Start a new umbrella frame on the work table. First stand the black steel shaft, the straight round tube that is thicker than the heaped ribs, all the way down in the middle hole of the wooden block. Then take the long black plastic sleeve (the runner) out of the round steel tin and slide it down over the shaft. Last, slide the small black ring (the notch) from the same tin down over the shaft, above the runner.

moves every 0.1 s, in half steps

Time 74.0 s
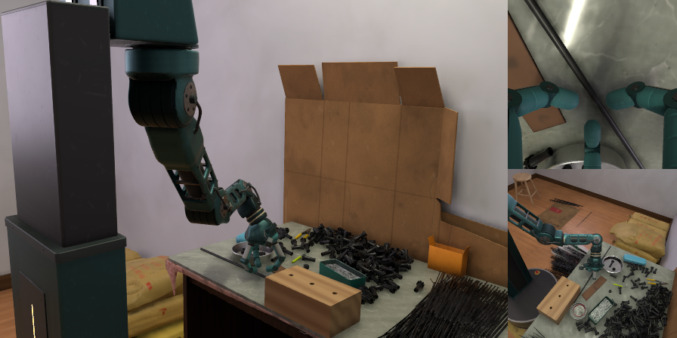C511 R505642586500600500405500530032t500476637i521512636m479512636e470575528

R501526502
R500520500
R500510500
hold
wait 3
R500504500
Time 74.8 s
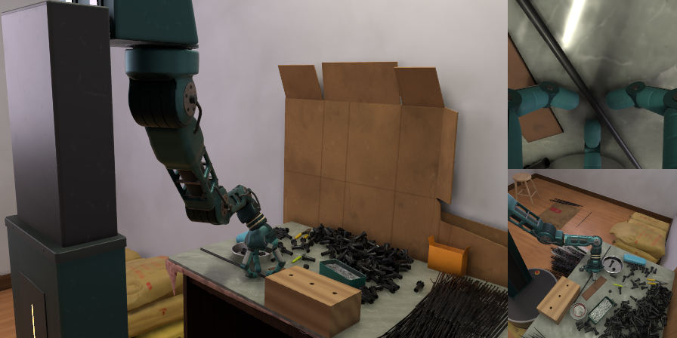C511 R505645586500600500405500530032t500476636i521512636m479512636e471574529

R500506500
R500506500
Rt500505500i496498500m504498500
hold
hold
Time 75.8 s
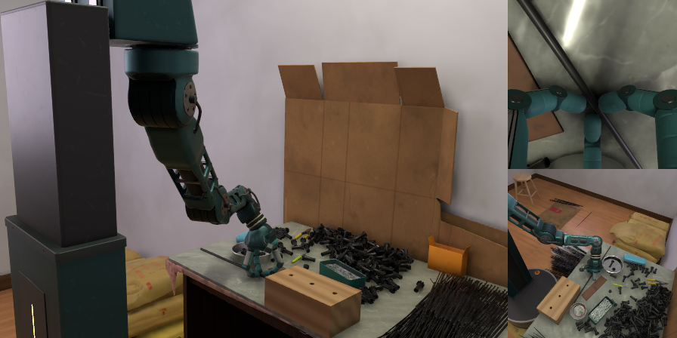C511 R506645586500600500405500530014t500485636i513508636m487508636e471574529

Rt500504500i496498500m504498500
Rt500504500i496498500m504498500
Rt500504500i501500500m504498500
Rt500504500m504498500
Rt500504500m504498500
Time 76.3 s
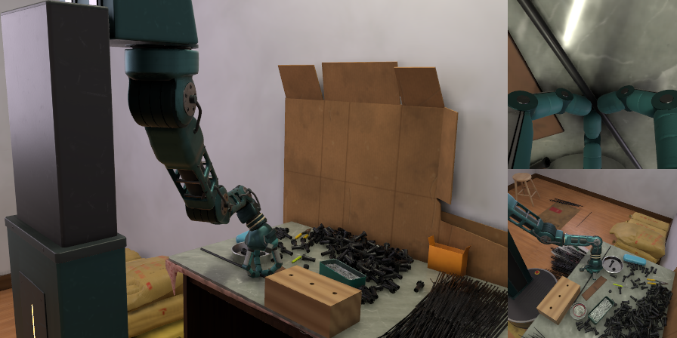C511 R506645586500600500405500530007t500490636i513508636m491505636e471574529

Rt500504500m504498500
Rt500504500m504498500
Rt500500499m501500500
Rt500502497i495497497m504498496
Rt500503498m505497497
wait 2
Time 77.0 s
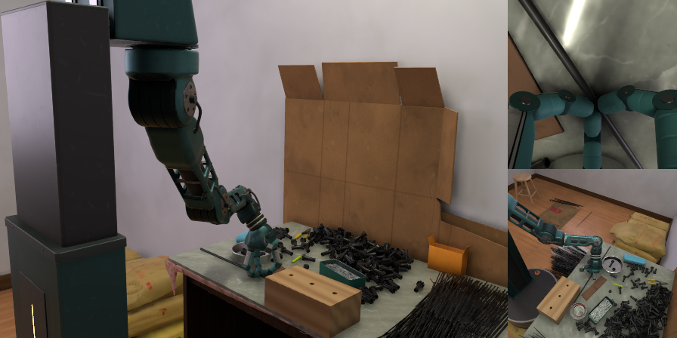C511 R506645586500600500405500530004t500492636i514508636m493504636e471574529

hold
hold
R499496498
R499490496
R500482497t500503498m504498497
R499474498i494497497m505497496
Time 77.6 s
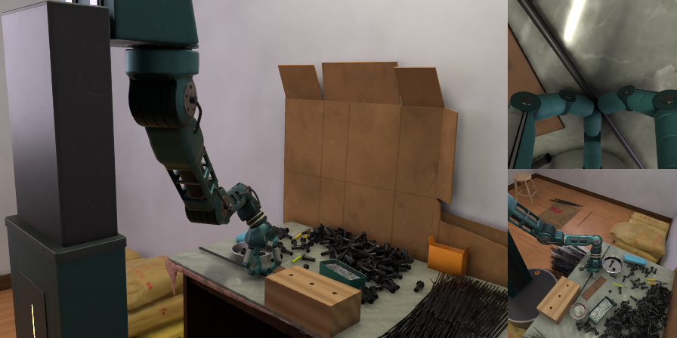C511 R506643586500600500405500530004t500492636i514508636m493504636e470575528

R499460498t500504497
R500450500i493496496m506497495
R500440500t500505496i492495495m507496494
R500434500t500506496i491495495m508496494
R500436500i491495494m508495493
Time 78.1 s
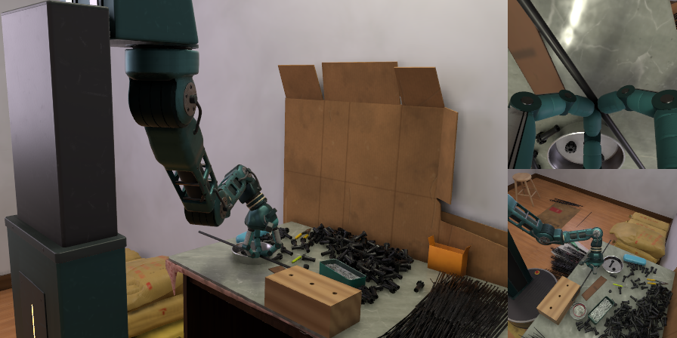C511 R505628586500600500405500530004t500493636i513508636m493504636e470576527

R500446500t500507495i490494493
R500458500i489494493m510494492
R500470500t500507494i489493492
R500484500t500508494i488493492m511494491
Ri487493491m511493490
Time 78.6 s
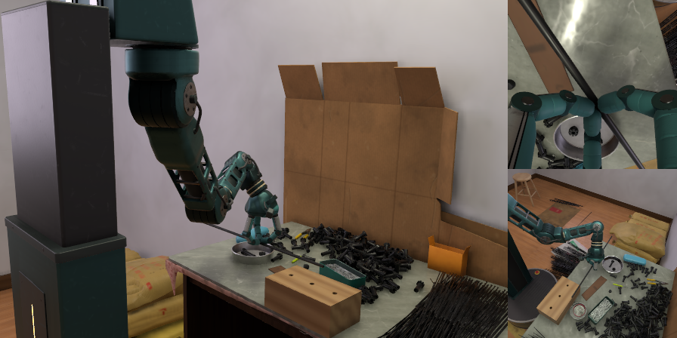C511 R505620586500600500405500530003t500493636i513508636m493504636e470575529

Rt500509493m512493490
Ri486492490m513493489
R502498499t500509492m513492488
R507484493497498492500t500510492i485491489
R512468482494494485500i484491488m514492487
R517450468490490475500t500511491m515492486
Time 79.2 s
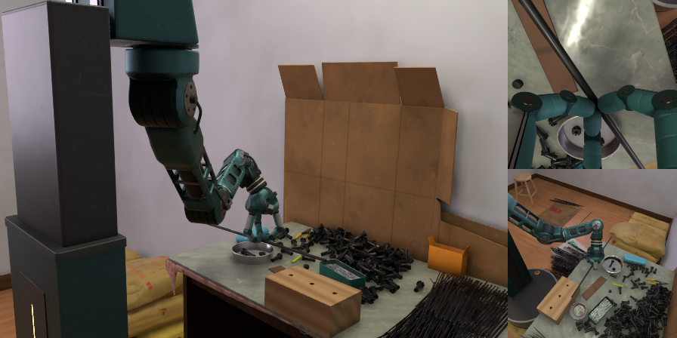C511 R507616584505600498404506528003t500493636i513508636m494504636e470575528

R523434456485488466500i483490487m515491486
R528420450482488461500t500511490i482490486m516491485
R530416446481488460500t500512490
R532414445481488460500i481489485m517490484
R531414443480488458500t500513489m517490483
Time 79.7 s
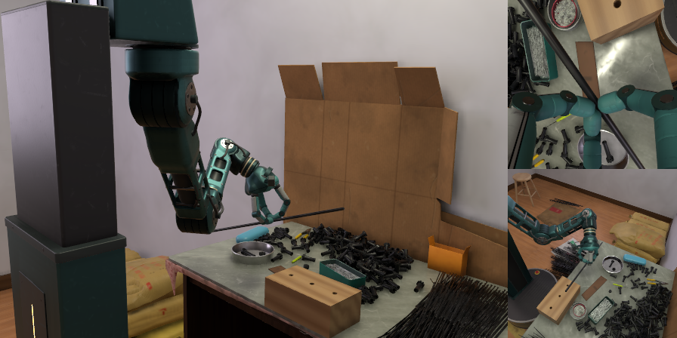C511 R515596571538592487409540514003t500494636i514508636m494504636e465580523

R528412443480490458500i480489484
R528414443480490458500t500513488i480488483m518489482
R530414442478490459500t500514488m519489481
R528416443476490460500t500514487i479488482m519489480
R528416443476492460500t500515487i478487481
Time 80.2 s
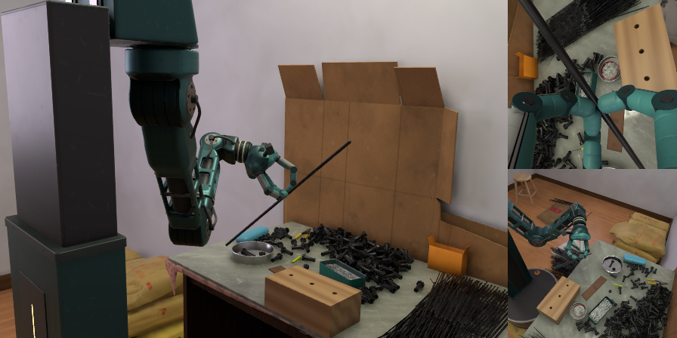C511 R523573556569568477429571496002t500494636i514508636m494503636e462585515

R530416442475492459500m520488479
R530418442475492459500t500515486i477487480m521488478
R528420440474492460500t500516485i477486479m521488477
R528426440471494459500i476486478
R528438443471496459500m522487476
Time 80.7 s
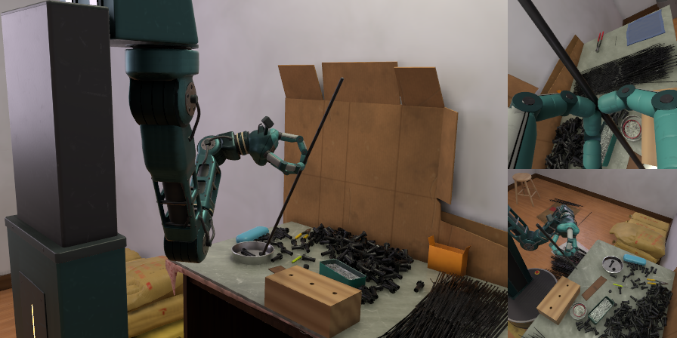C511 R531551540590533471459588474002t500494636i514508636m494503636e461590503

R527456446469496461500t500517484i475486477m522487475
R524474448470496465500i475485476m523487474
R516504461476496473500t500518483
R511530477484498484500
R506538491493500493500
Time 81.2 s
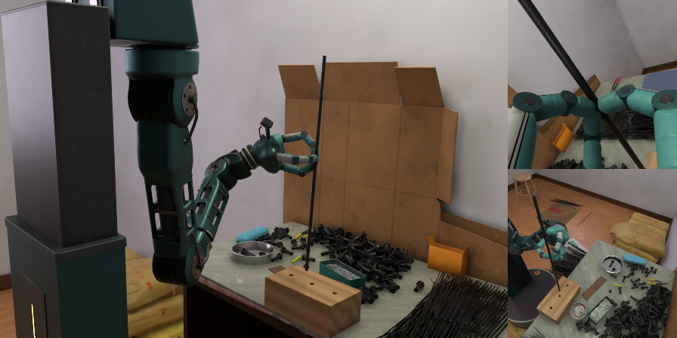C511 R537546529595502470484587453002t500494636i514508636m494503636e459595485

R502532499
R500518500
hold
hold
hold
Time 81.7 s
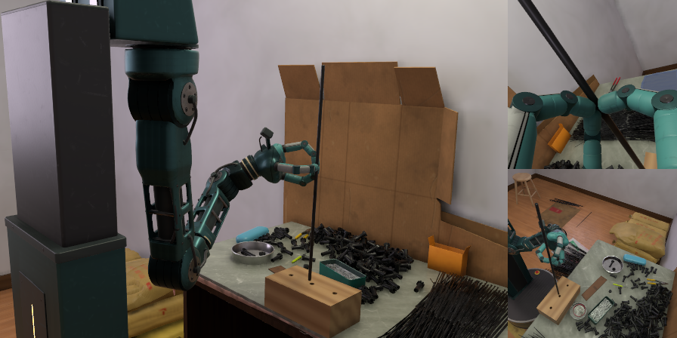C511 R537551529595501470485587453002t500494636i514508636m494503636e458595482

R500506503500500497500
R501512504502500496500
R501516502
R502514499
R500512500
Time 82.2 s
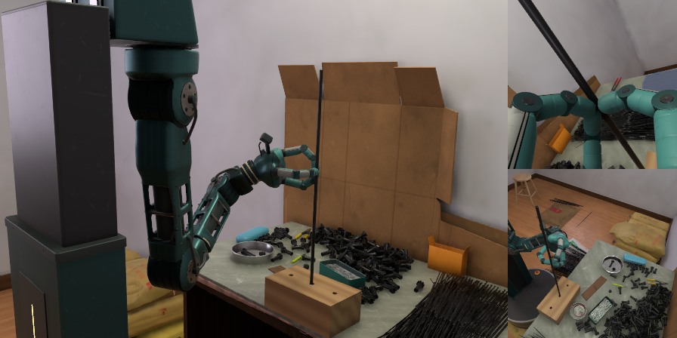C511 R537553529595499470486587453002t500494636i514508636m494503636e458595482

R500512500
hold
hold
hold
hold
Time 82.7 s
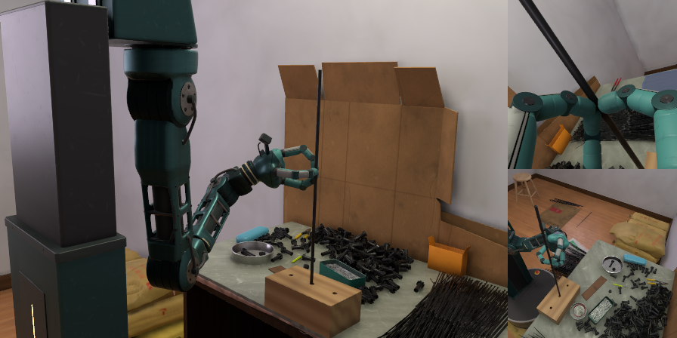C511 R537553529595498469487588454002t500494636i514508636m494503636e458595481

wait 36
Ri474485476
hold
hold
hold
hold
hold
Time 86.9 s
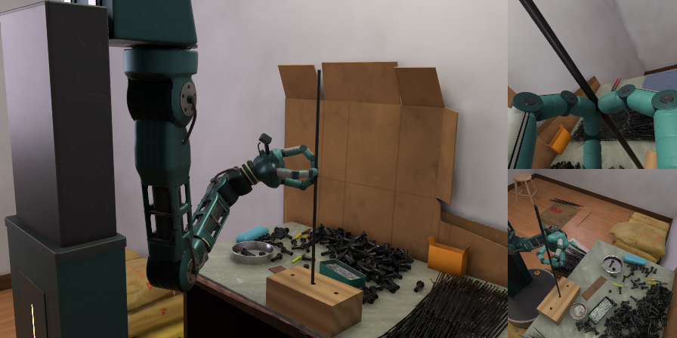C511 R537553529595498469487588454002t500494636i514508636m494503636e458595481

hold
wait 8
R507502503
R507492503498498501500
R506490501
Rt500515487i477487481m520489479
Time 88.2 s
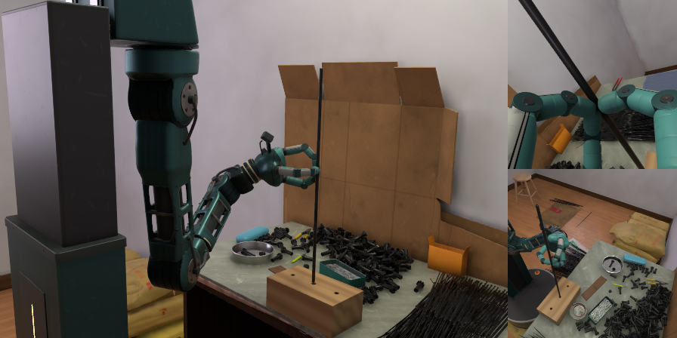C511 R538552529596499470486587453002t500494636i514508636m494503636e458595482

Rt500512489i480489485m517490483
hold
hold
R503506500
R504510502
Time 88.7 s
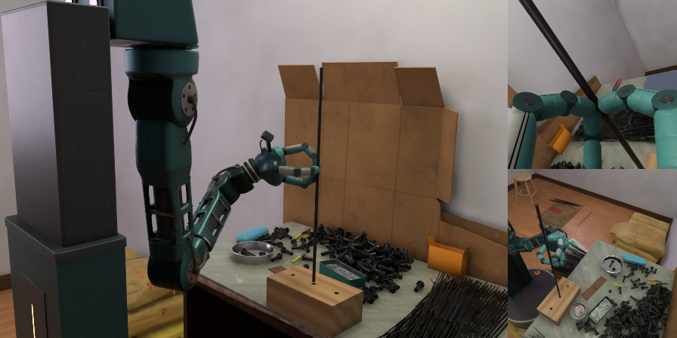C511 R538552529596499470487587453002t500494636i514508636m494503636e458595482

R503512500
R502510499
R500508500500500503500t500513488i479488483m518490481
R501508502t500515486i477487480m520488478
Rt500517484i475486477m522487475
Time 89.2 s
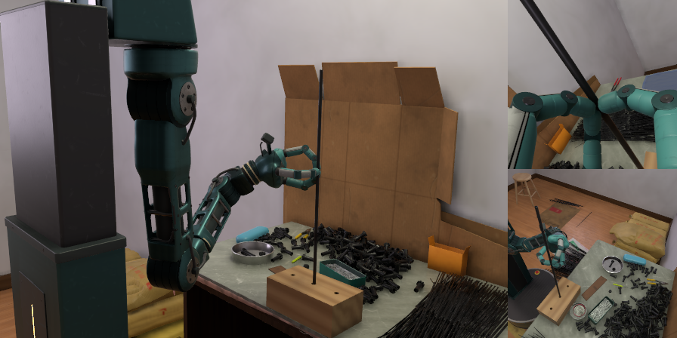C511 R538553529595499470486587453002t500494636i514508636m494503636e458595482

Rt500517483i474485476m523487474
hold
R501506502
R500504500
hold
R497504500
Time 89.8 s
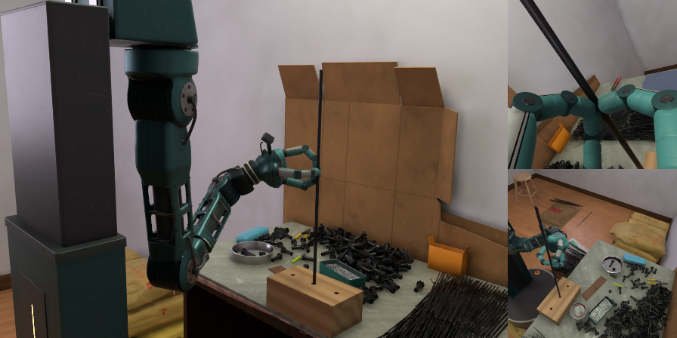C511 R538553529595499470486587453002t500494636i514508636m494503636e458595481

hold
R499506498
R500508500
R500510500
R501510502
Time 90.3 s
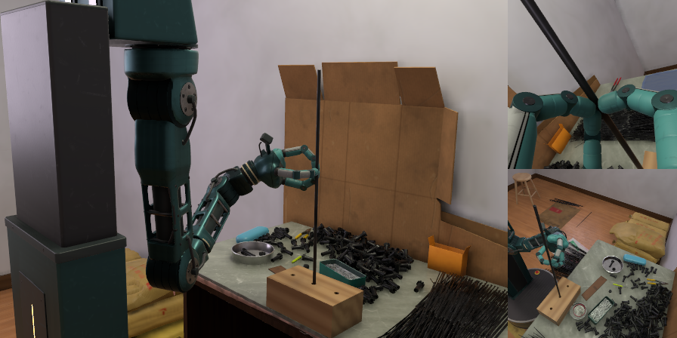C511 R537553528595499470486587453002t500494636i514508636m494503636e457595481

hold
hold
R503502500
R501496502
R500492500
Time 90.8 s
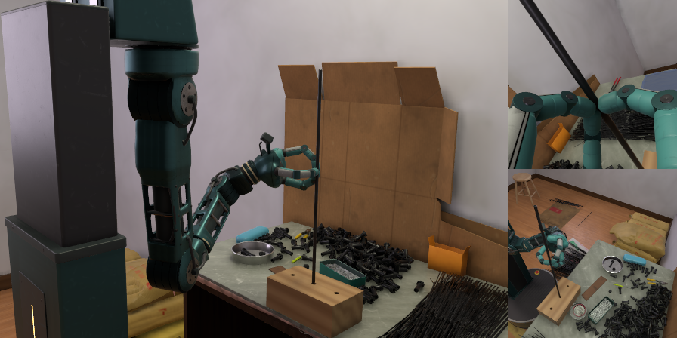C511 R538553528595500470486587453002t500494636i514508636m494503636e457595481

R497488500t500516485i476486478m522488476
R496494498t500513488i479488483m518490481
Rt500512489i480489485m517490483
R500504500
R500506500
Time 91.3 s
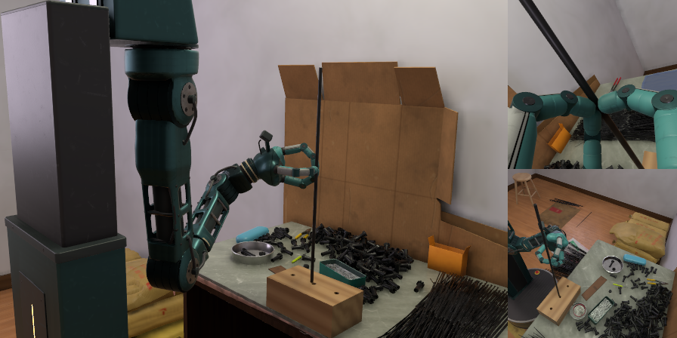C511 R537552528595500470486587453002t500494636i514508636m494503636e457595481

hold
hold
hold
R504500502
R508500504
R510500503
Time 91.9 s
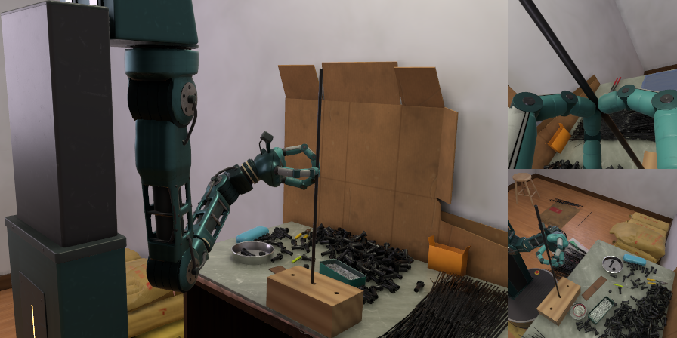C511 R538553528595499470486587453002t500494636i514508636m494503636e458595481

R507502503
hold
R500502500
R500502500
hold
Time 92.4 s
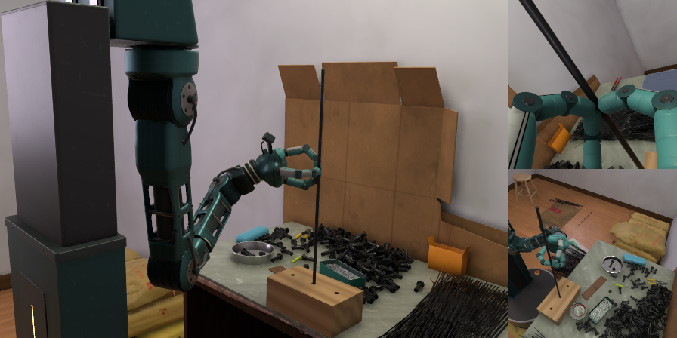C511 R539553529595499470486587453002t500494636i514508636m494503636e458595482

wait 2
R500502500
hold
R500504500
R500506500
R500506500
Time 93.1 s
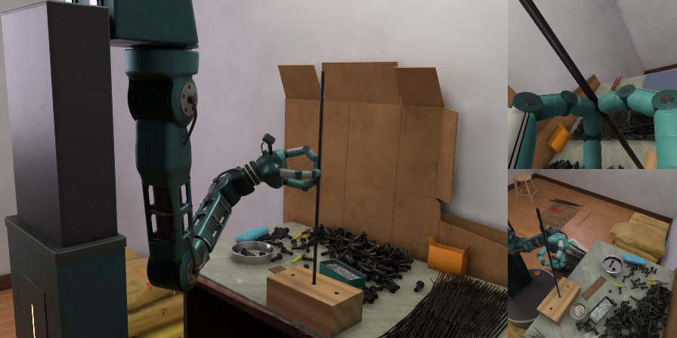C511 R539554529595499470486587453002t500494636i514508636m494503636e458595481

R500506500
hold
hold
hold
R500514500
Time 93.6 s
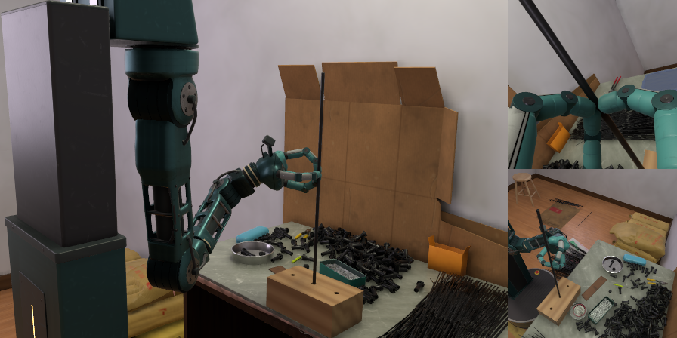C511 R539555529595499470486587453002t500494636i514508636m494503636e458595481

R500530500
R501540502
R502540503498500501500
R503540508497500502500
R503536508497502502500
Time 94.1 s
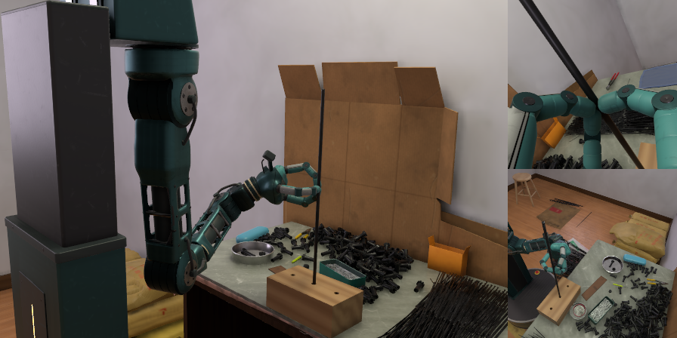C511 R539565530595500470485586451002t500494636i514508636m494503636e457595479

R503530508
R504520505498500501500
Rt500506493i485492490m511494489
Rt500495498i495497497m498501497
Rt500487500i503502500m489506500
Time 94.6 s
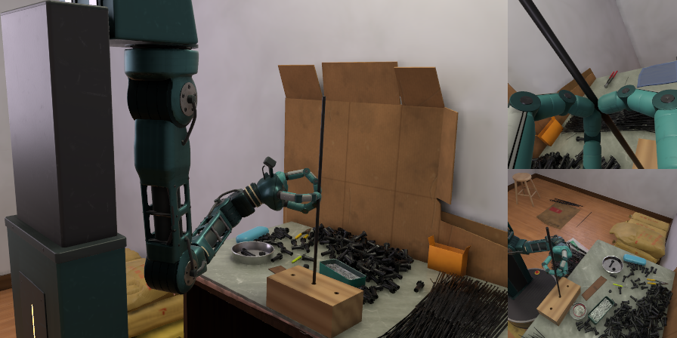C511 R539568531595500470485586451005t500491635i513508635m493504635e457595479

Rt500487501i504502501m488507501
Ri506503502m489507501
Ri503502501m495503501
R500500500m499501500
hold
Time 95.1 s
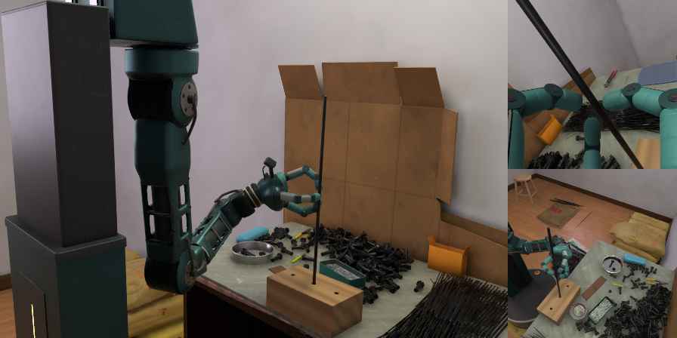C511 R540569531595500470484585451025t500479637i518510637m482511636e457595479

hold
Ri499500500
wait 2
Rt500498502i502501502m499501502
Rt500484512i514508512m487507512
Rt500465517i534519518m467519518
Rt500448513i547527513m453527513
Rt500458504i541524503m459524503
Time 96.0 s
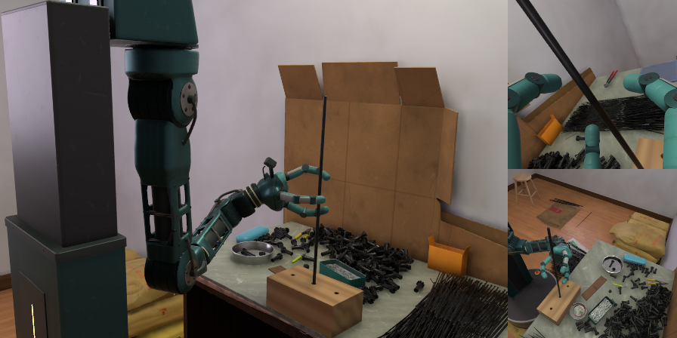C511 R540569531595500470484585451095t500444654i549528655m451528655e457595479

Rt500471498
Rm490506498
hold
hold
hold
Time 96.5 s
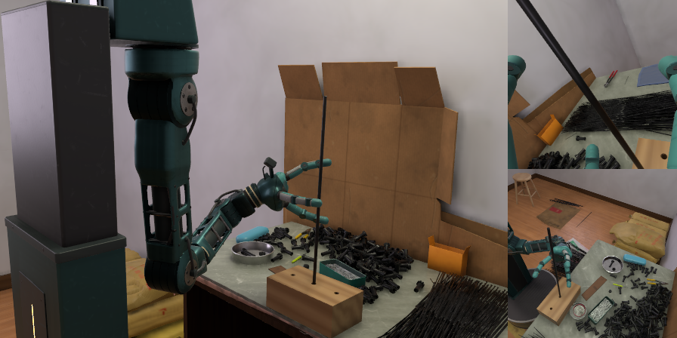C511 R540569531595500470484585451148t500415652i573542652m427542652e457595479

R482500506t500506500i497498500m503498500
R461500514t500512500i492496500m508496500
R436500521t500512500i489494500m510494500
R419498528500500503500t500509500i490494500m509495500
R412496549501500512500t500506500i490494500m509495500
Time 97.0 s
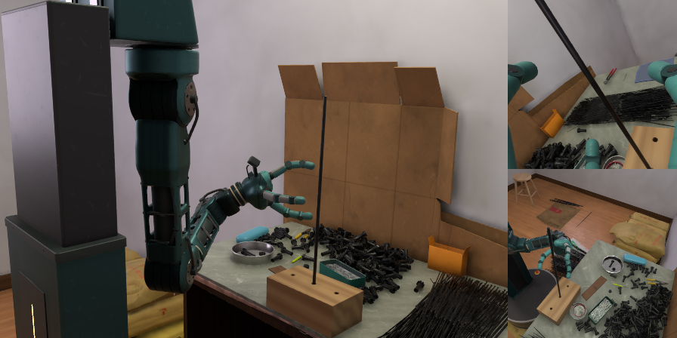C511 R528569535595501470484585450126t500429653i562536653m437536653e456595480

R414492572504498522500t500505500i490494500m509495500
R427486594506496535500t500505500i490494500m509495500
R444482607507494547500t500506500i490494500m509495500
R459478614507494554500t500507500i490494500m510495500
R467474615508492559500t500508500i490494500m510494500
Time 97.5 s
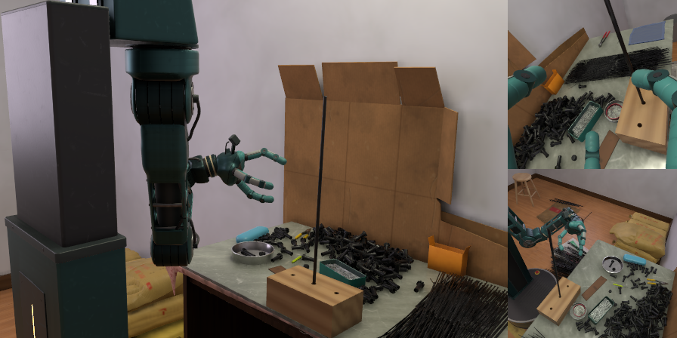C511 R510566559591533474458578453098t500438653i547527653m451528653e453589506

R476474614509488560500t500508500i490494500m510494500
R479472611507486561500t500508500i490494500m510494500
R482472609507484561500t500508500i490494500m510494500
R485470607506484560500t500509500i489494500m511494500
R486470604506482560500t500512500i489494500m511494500
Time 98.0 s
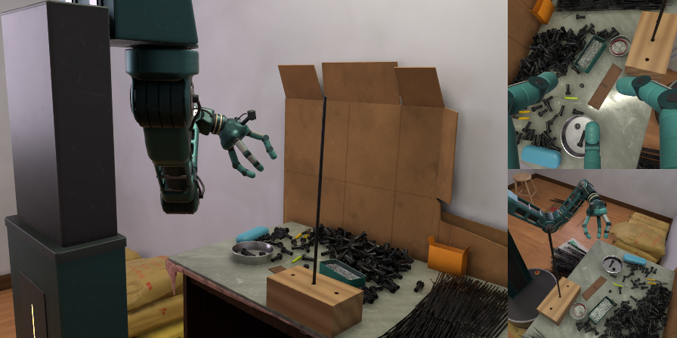C511 R503560588563577486429549450066t500451653i531518653m466520653e455568537

R488470600506480560500t500512500i490494500m511493500
R487470595506480560500t500512500i495497500m505497500
R488472590508480559500t500513500i496498500m505497500
R490474579509482553500t500512500m504498500
R491478566508484546500t500508497i488493495m513492495
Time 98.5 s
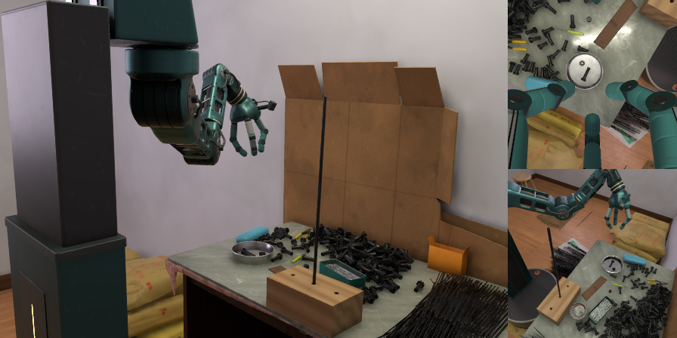C511 R498553612518598496423512438037t500471653i522513653m477513653e466541554

R492484547507488534500t500502500i499500500m502499500
R495492531506492523500t500501500m499501500
R497498517504496512500t500501501
R500500507504500505500
hold
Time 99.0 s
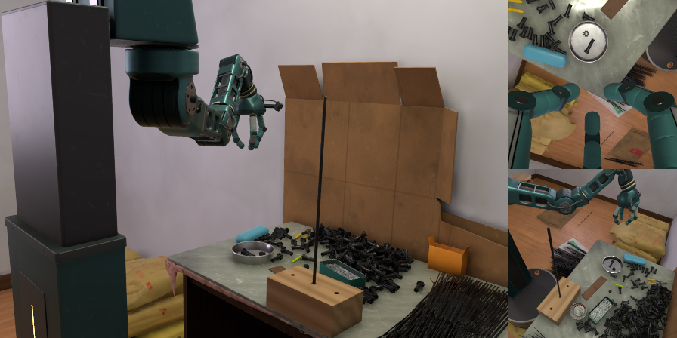C511 R496551620500600499426499433032t500475652i521512653m479512652e472532556

hold
hold
R500504500
R500512500e500512500
R500522500e500522500
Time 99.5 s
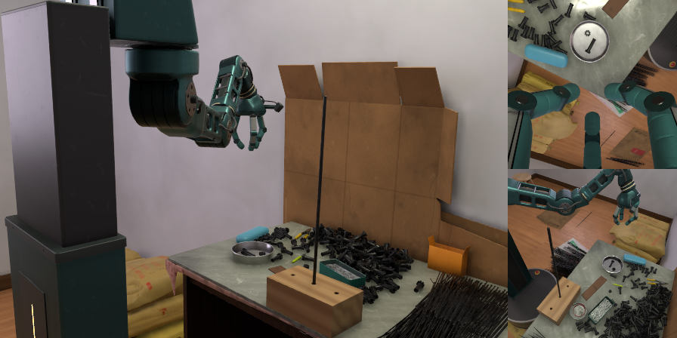C511 R496552620500600500426500433032t500475652i521512653m479512652e472533556

R500530500e500530500
R500536500e500536500
R500544500e500544500
R502550499e500550500
R502554499e499552498
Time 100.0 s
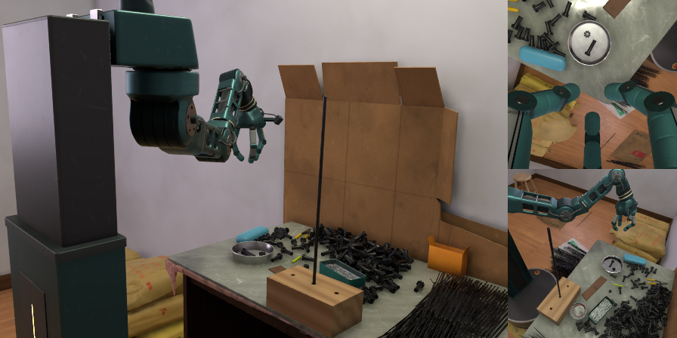C511 R496562620500600500426500433032t500475652i521512653m479512652e472543556

R500548500e499548498
R500546500e500544500
R499540498e500540500
R499538498e500538500
R500536500e500536500
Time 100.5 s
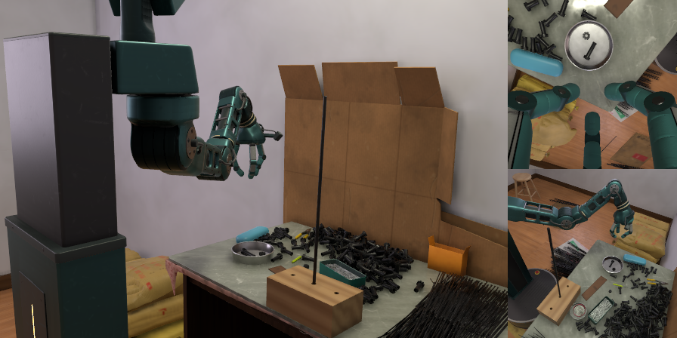C511 R496574620500600500426500433032t500475652i521512653m479512652e472555555

R500538500e500536500
R500534500e500534500
R500532500e501534502
R500536500e501538502
R500542500e500542500
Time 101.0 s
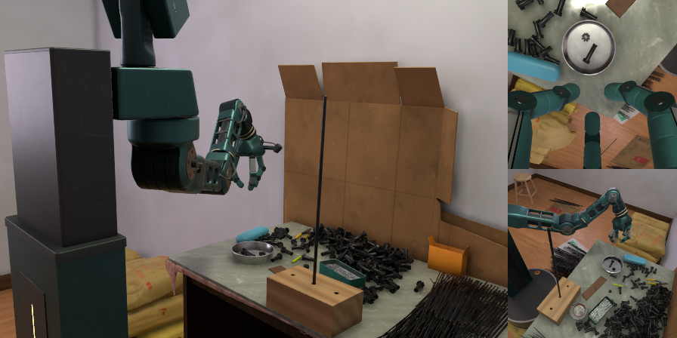C511 R496584620500600500426500433032t500475652i521512653m479512652e472565555

R500542500e500542500
R500544500e500542500
R500538500e500540500
R500540500e500542500
R502544499e500544500
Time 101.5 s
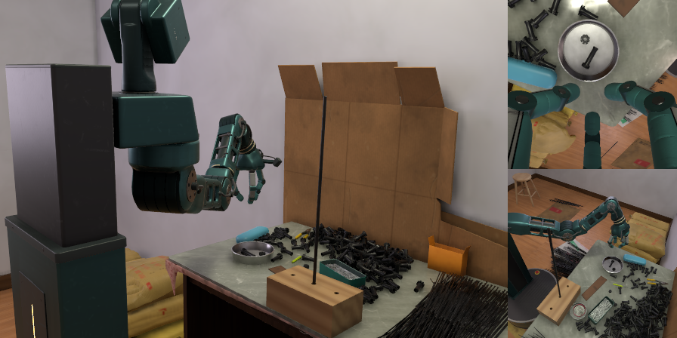C511 R496594620500600500426500433032t500475652i521512653m479512652e472575556

R502544499e500544500
R500542500e500542500
R499540498e498540501
R499538498e500538500
R500536500e500536500
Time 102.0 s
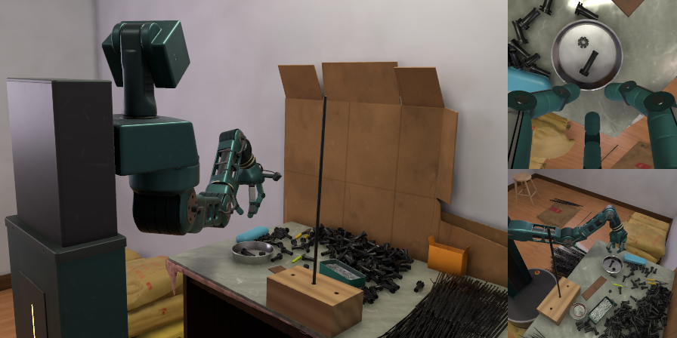C511 R496606620500600500426500433032t500475652i521512653m479512652e472587555

R500536500e500536500
R500534500e500534500
R500532500e501532502
R500534500e501536502
R500542500e500542500
